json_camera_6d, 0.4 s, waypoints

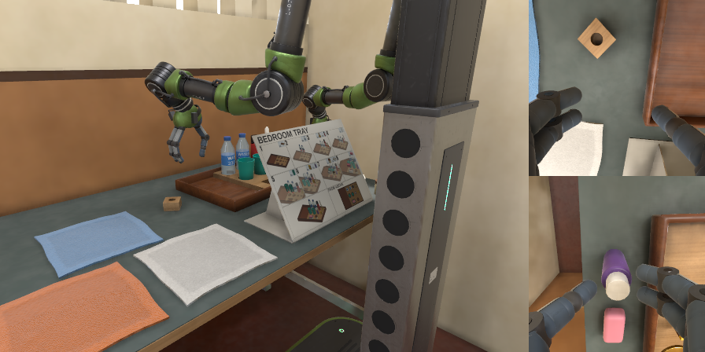R 233 -117 1503, -3 96 27, -61 19 -77, 37, tips 0 -28 145, 12 27 147, -12 26 146. L -227 -65 1059, 0 95 31, 70 -22 68, 66, tips 0 42 145, 12 -41 146, -12 -41 146. Base. Camera 448, 0 -95 -31
{"right": {"position": [0.233, -0.117, 1.503], "rotation": [0.794, 0.191, -0.577, -0.607, 0.194, -0.771], "gripper": 0.037, "thumb": [0.000, -0.028, 0.145], "index": [0.012, 0.027, 0.147], "middle": [-0.012, 0.026, 0.146]}, "left": {"position": [-0.227, -0.065, 1.059], "rotation": [-0.716, -0.215, 0.665, 0.698, -0.223, 0.680], "gripper": 0.066, "thumb": [0.000, 0.042, 0.145], "index": [0.012, -0.041, 0.146], "middle": [-0.012, -0.041, 0.146]}, "base": [0.000, 0.000, 0.000]}

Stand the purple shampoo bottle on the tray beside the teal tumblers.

{"right": {"position": [0.233, -0.115, 1.503], "rotation": [0.794, 0.192, -0.577, -0.607, 0.194, -0.771], "gripper": 0.027, "thumb": [0.000, -0.023, 0.145], "index": [0.012, 0.020, 0.146], "middle": [-0.012, 0.021, 0.146]}, "left": {"position": [-0.227, -0.065, 1.059], "rotation": [-0.716, -0.215, 0.665, 0.698, -0.223, 0.680], "gripper": 0.067, "thumb": [0.000, 0.042, 0.146], "index": [0.012, -0.041, 0.146], "middle": [-0.012, -0.041, 0.146]}, "base": [0.000, 0.000, 0.000]}
